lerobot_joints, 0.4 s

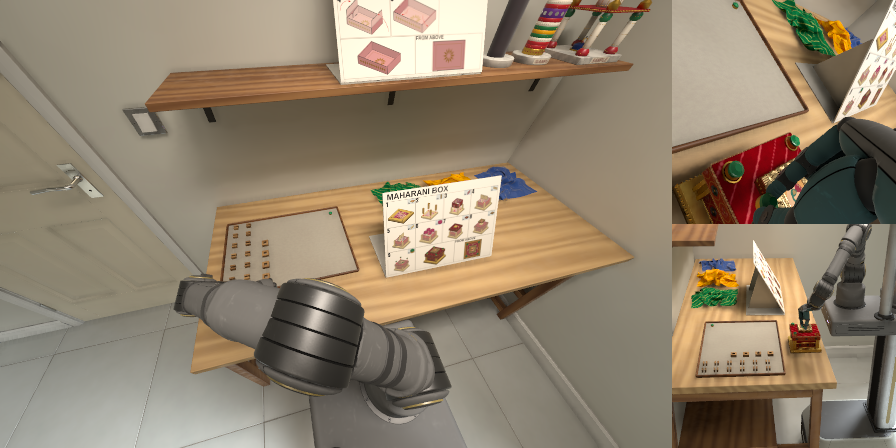R joints -86 28 -29 105 -18 72 134, 305 265 123, 1 2 -100, 39 -92 -1, 3, tips 13 27 104, 14 48 106, 6 37 53. Torso joints 545. Base. Camera 16 142 715, 65 -15 -75, -23 -97 0
{"j1.pos": -85.9, "j2.pos": 28.1, "j3.pos": -28.6, "j4.pos": 105.1, "j5.pos": -17.6, "j6.pos": 71.7, "j7.pos": 133.7, "grip.pos": 4, "thumb_x.pos": 12.8, "thumb_y.pos": 26.7, "thumb_z.pos": 104.4, "index_x.pos": 13.8, "index_y.pos": 48.1, "index_z.pos": 105.5, "middle_x.pos": 5.8, "middle_y.pos": 37.4, "middle_z.pos": 53.1, "t1.pos": 544.9, "forward.pos": 0.0, "left.pos": 0.0, "turn_left.pos": 0.0}

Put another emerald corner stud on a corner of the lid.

{"j1.pos": -89.5, "j2.pos": 27.9, "j3.pos": -26.8, "j4.pos": 109.4, "j5.pos": -9.9, "j6.pos": 75.1, "j7.pos": 147.0, "grip.pos": 0, "thumb_x.pos": 13.5, "thumb_y.pos": 38.0, "thumb_z.pos": 100.5, "index_x.pos": 15.4, "index_y.pos": 37.7, "index_z.pos": 101.4, "middle_x.pos": 5.8, "middle_y.pos": 36.9, "middle_z.pos": 53.3, "t1.pos": 544.9, "forward.pos": 0.0, "left.pos": 0.2, "turn_left.pos": 0.0}
